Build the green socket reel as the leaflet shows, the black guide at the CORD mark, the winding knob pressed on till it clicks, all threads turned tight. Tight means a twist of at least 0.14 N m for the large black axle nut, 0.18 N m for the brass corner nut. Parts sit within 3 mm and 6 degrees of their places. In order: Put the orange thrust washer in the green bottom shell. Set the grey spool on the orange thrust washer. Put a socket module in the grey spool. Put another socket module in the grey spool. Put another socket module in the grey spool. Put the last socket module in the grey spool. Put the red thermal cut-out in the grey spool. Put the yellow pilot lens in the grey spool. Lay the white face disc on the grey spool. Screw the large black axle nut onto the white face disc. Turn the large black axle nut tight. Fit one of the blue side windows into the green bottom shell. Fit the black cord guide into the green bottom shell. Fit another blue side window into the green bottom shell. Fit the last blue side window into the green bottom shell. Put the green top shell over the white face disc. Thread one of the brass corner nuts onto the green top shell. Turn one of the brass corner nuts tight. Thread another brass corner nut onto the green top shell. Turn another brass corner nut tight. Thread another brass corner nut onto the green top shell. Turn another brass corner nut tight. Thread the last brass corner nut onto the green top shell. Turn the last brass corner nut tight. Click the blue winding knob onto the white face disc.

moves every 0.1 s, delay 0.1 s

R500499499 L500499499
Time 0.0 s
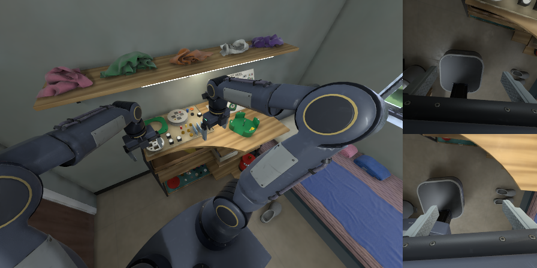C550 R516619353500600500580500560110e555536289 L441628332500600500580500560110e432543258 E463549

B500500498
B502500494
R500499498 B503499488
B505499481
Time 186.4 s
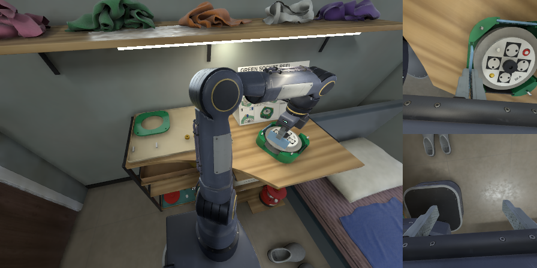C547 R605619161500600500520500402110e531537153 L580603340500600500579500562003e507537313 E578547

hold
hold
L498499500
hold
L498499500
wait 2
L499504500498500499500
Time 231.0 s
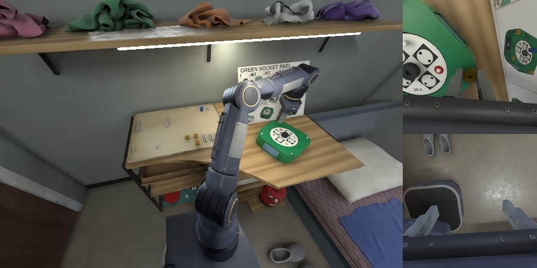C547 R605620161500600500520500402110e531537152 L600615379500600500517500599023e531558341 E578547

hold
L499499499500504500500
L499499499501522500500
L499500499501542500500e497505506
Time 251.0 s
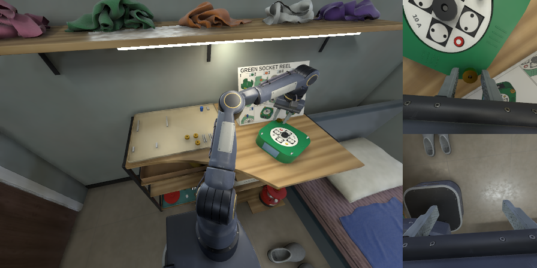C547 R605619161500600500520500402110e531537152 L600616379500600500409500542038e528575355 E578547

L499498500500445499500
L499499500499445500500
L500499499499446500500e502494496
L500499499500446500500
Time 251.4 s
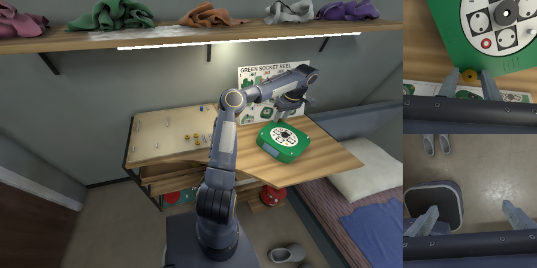C547 R605619161500600500520500402110e531537152 L600616379500600500411500455038e528571353 E578547

L499499499500446500500
L499499499500446500500e500495497
L499499499500445500500
L499500500500445500500
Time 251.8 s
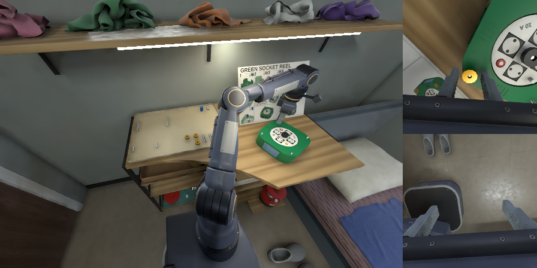C547 R605619161500600500520500402110e531537152 L600616379500600500468500405038e528569351 E578547

L499499499500446499500
L499499499500446499500e501495496
L499498499499445500500
L500499500499446500500
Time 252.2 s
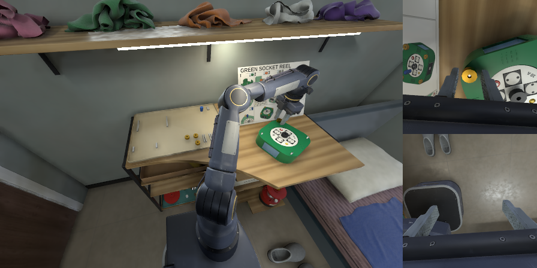C547 R605619161500600500520500402110e531537152 L600616379500600500544500410038e529566349 E578547

L500499500500445500500e502494496
L499499499500445500500
L499499499500445499500
L499499499500446499500e501495495
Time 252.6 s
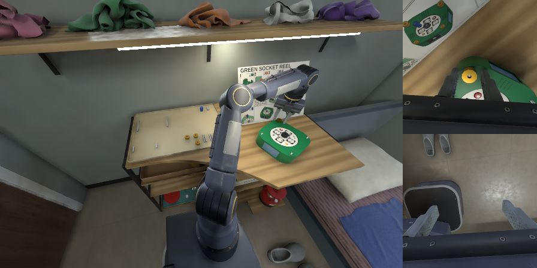C547 R605620161500600500520500402110e531537152 L600616379500600500595500468038e529563346 E578547

L499499500500445500500
L499499500500445500500
L500498499500445499500
L499499499500445499500e500495496
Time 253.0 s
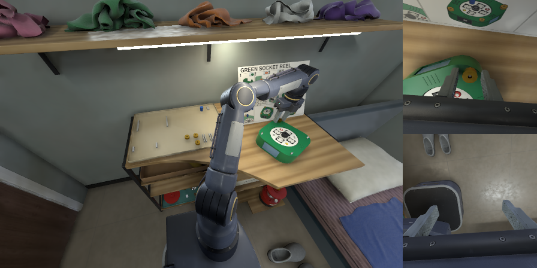C547 R605619161500600500520500402110e531537152 L600615379500600500590500544038e530560344 E578547

L499499500500446500500
L499499500499445500500
L500499499500448499500
L499499499500466500500
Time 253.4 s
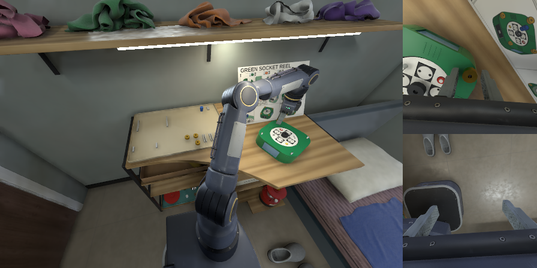C547 R605619161500600500520500402110e531537152 L600616379500600500533500595038e531559342 E578547

hold
hold
L499499499500500499462
hold
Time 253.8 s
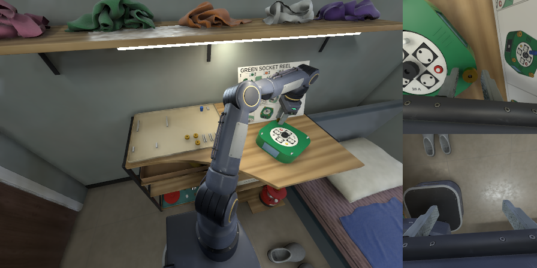C547 R605619161500600500520500402110e531537152 L600616379500600500513500599038e531558341 E578547

hold
L500499500
hold
hold
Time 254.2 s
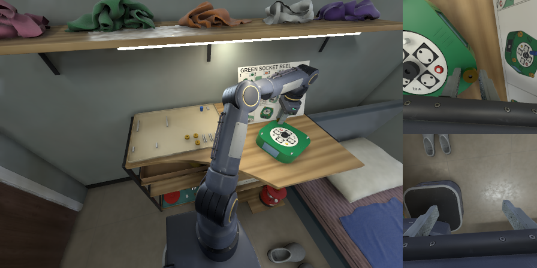C547 R605619161500600500520500402110e531537152 L600616379501600500513500599023e531558341 E578547

L499499499500504500500
L499500499500523500500e499505505
L499500499501543500500
L499501499501554500500
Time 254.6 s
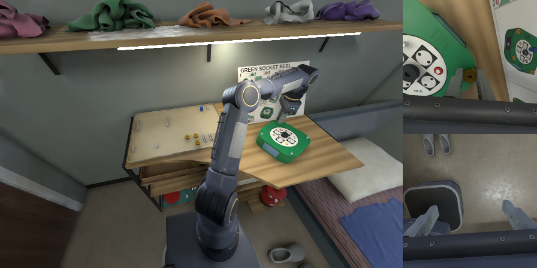C547 R605619161500600500520500402110e531537152 L600615379501600500533500594023e531559343 E578547

L499501499501557500500e498506508
L500501499500556501500
L500502499500557500500
L499502499500556500500
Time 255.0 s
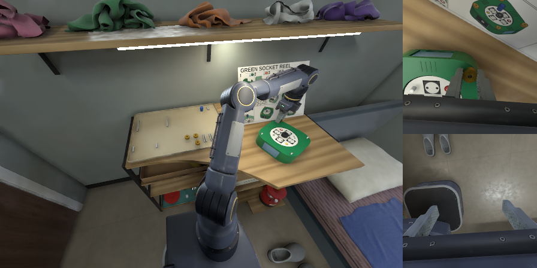C547 R605619161500600500520500402110e531537152 L601616379500600500591500540023e530562345 E578547

L499502499501556500500e497508507
L499502499501556500500
L499502499500558500500
L499503499500558500500
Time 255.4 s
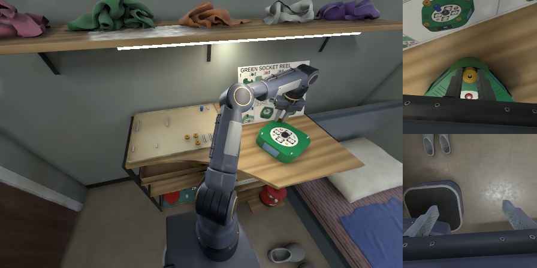C547 R605619161500600500520500402110e531537152 L600615379501600500593500462023e529564347 E578547

L499503499500557500500e498508508
L499504499500557501500
L499504499501557501500
L499505499500557500500e499509507
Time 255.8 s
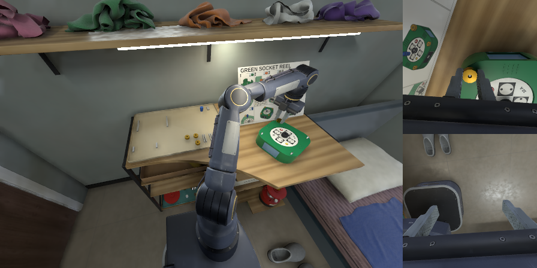C547 R605620161500600500520500402110e531537153 L601616379501600500535500407023e528567350 E578547

L499505499500556500500e498511508
L499505499500558501500e499511507
L499506499500558501500e499510506
L499506499500557501500e499509506
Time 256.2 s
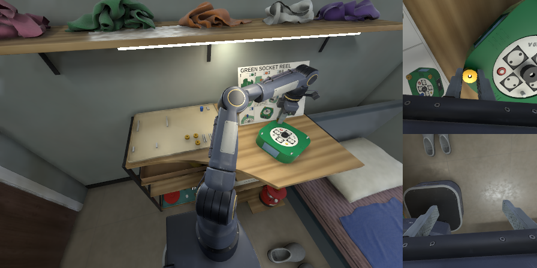C547 R605620161500600500520500402110e531537153 L601616379501600500456500410023e528570352 E578547

L499506499500556500500e498509506
L499506499500557500500e499509506
L499506499500553500500e499509505
L499506499500535500500e499506504
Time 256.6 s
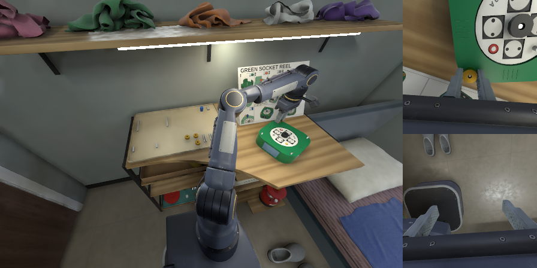C547 R605620161500600500520500402110e531537153 L601616379501600500405501468023e528573354 E578547

L499506499500515500500
hold
hold
L499503499
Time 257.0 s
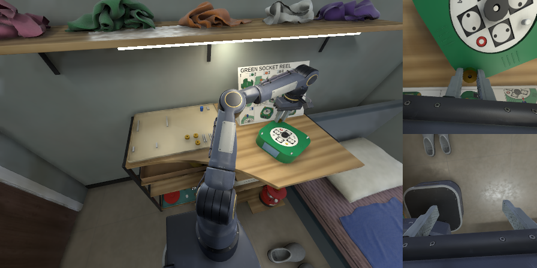C547 R605619161500600500520500402110e531537153 L601616379501600500401501489023e528573354 E578547

L499500499500500501515
hold
L499500499500500500500
hold
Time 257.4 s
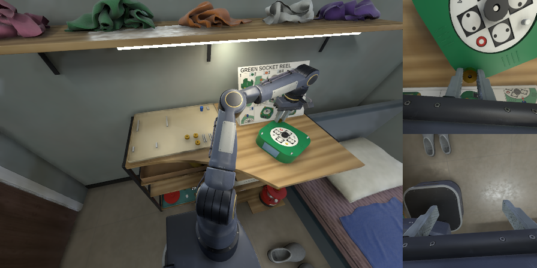C547 R605619161500600500520500402110e531537152 L600616379500600500401500489037e528573354 E578547

hold
hold
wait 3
Le501490494
Le502483489
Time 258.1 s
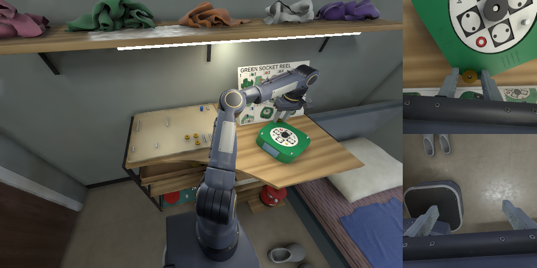C547 R605619161500600500520500402110e531537152 L600616379500600500401500489038e528572353 E578547

Le502481487
Le503484488
Le504485489
Le504486488
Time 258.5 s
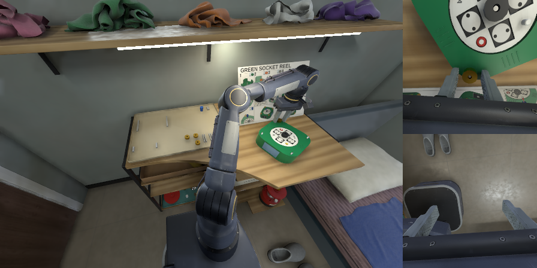C547 R605619161500600500520500402110e531537152 L600616379500600500401500489038e529565348 E578547

Le505486488
L499496500e505489490
L499489500e504493493
L494486498500496500500
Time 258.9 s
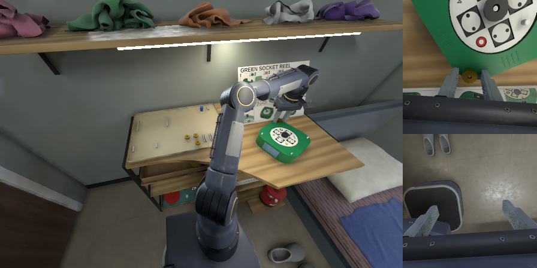C547 R605619161500600500520500402110e531537152 L600615379500600500401500489038e530560344 E578547

L479488494500486500500
L464492491500475500500
L455496489500468500500
L451498488499465500500
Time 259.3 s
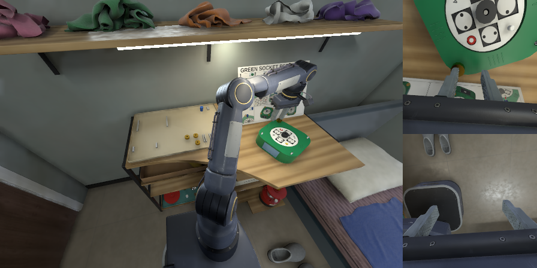C547 R605619161500600500520500402110e531537152 L591611377500600501406500466038e520551337 E578547

L450500487499464500500
L451500488500465500500
L451500488500465500500
L451499488499465500500
